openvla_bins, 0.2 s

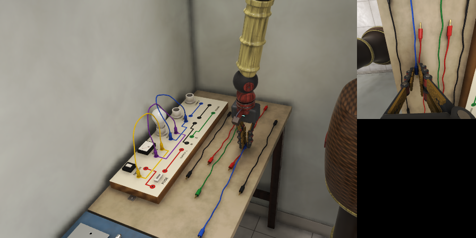R 256 89 1333, 13 78 62, -87 -22 45, 12. Base. Camera 878, -9 -83 -55

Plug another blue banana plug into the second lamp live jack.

133 116 129 122 135 138 0 128 128 128
